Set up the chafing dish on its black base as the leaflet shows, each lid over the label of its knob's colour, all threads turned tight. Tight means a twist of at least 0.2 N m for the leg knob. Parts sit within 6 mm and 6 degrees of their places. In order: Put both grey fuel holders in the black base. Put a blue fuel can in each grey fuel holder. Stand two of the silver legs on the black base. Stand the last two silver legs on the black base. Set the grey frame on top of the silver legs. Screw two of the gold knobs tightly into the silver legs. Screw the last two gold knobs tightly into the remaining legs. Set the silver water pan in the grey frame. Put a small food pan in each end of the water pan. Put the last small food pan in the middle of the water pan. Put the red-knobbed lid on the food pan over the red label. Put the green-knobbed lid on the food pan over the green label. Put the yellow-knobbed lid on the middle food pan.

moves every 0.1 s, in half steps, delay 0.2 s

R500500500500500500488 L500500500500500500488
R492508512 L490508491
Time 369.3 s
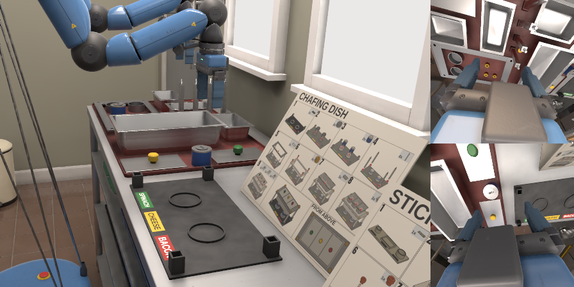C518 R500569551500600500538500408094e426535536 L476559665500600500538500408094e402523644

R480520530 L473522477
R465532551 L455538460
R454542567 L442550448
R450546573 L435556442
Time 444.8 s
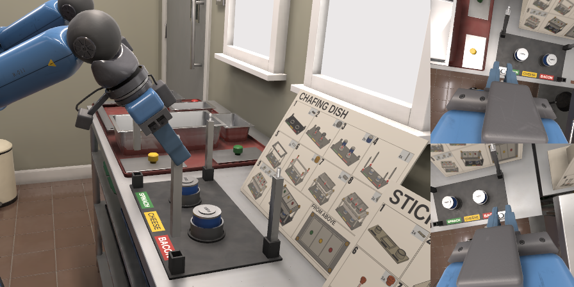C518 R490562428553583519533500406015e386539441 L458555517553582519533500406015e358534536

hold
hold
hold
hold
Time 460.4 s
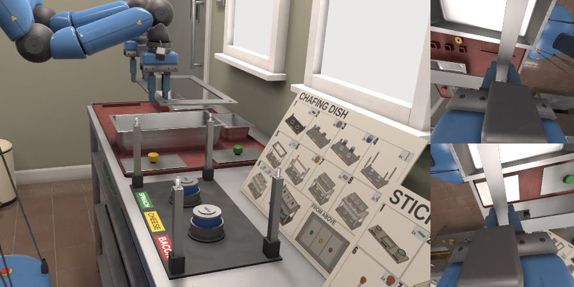C518 R466570557499600501594501535027e390532542 L443570621498600500406498466027e364526629

R544476434 L547474435
R530480453 L531480455
R514488477 L515488479
L505494496
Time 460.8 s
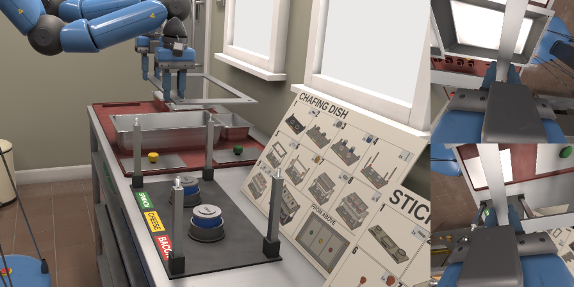C518 R478564540499600501594501535027e401525535 L455564603498600500406498466027e377511619

hold
hold
R500498500
B499497500
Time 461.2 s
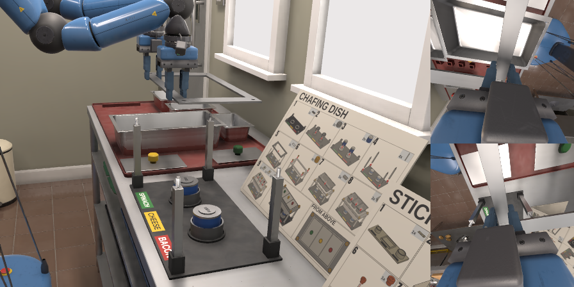C518 R479564540499600501594501534027e402525535 L456564603499600500406499466027e378510619

R499498498 B498492500
B496486500
B494481500
B493476500
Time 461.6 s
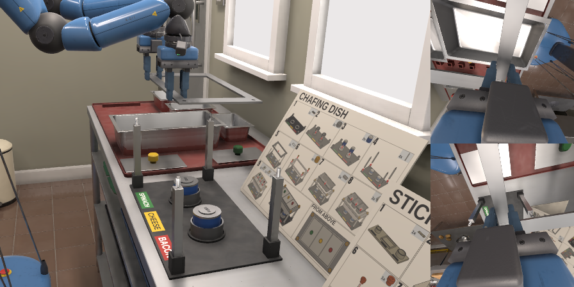C518 R479564538499600500594501534027e402525533 L456564601499600499406499466027e378510617

B491471500
B490467500
B489464500
B488460501
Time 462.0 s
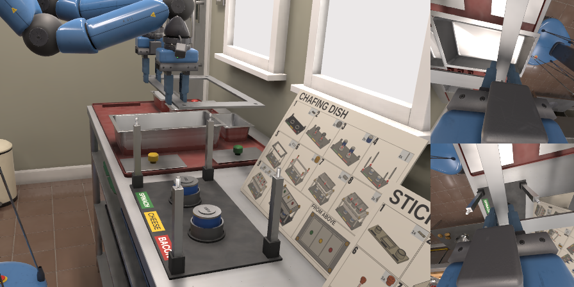C518 R480564524499600501594501534027e403525518 L457564587499600500406499466027e379510603

B487457501
B486454500
B486453500
B486452500
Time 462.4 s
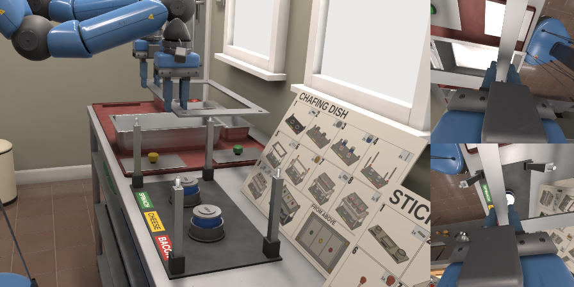C518 R481564504499600501594501534027e404525499 L458564568499600499406499466027e380510583

B486451500
B485451500
B485452501
B486453501
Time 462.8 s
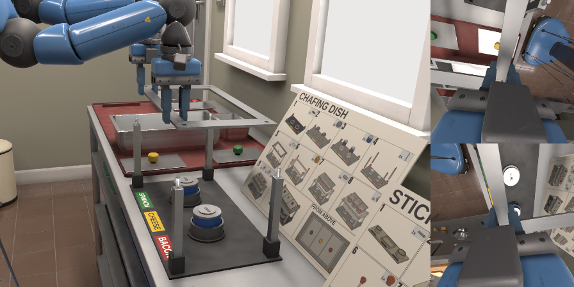C518 R482564484499600501594501534027e405525482 L459564548499600500406499466027e381510566

B487455500
B487457500
B488461500
B489464500
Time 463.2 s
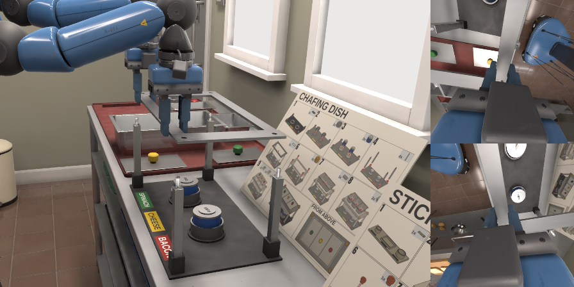C518 R484564460499600501594501535027e407525456 L460564524499600500406499466027e383510540

B490468500
B492472501
B493477500
B495483500
